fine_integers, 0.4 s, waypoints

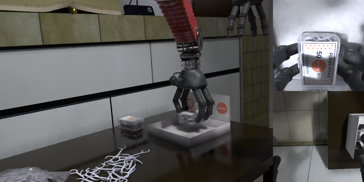R 511 13 295, 0 0 -100, 0 100 0, 126, tips 18 -74 147, 18 74 147, -18 74 147, -18 -74 147. L 580 219 48, 0 0 -100, 100 2 0, 51, tips 18 33 146, 18 -34 146, -18 -34 146, -18 33 146. Camera 61 794 260, 81 -57 -15, -58 -81 -8
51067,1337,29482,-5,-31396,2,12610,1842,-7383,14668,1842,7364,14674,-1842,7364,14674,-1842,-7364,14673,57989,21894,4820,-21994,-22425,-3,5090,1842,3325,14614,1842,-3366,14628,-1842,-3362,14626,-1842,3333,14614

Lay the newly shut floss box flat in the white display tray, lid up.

51062,1333,29490,-5,-31406,2,12610,1842,-7381,14669,1842,7362,14675,-1842,7362,14674,-1842,-7362,14675,57962,21885,2559,-21989,-22420,8,3597,1842,2525,14514,1842,-2166,14428,-1842,-2262,14426,-1842,2133,14414
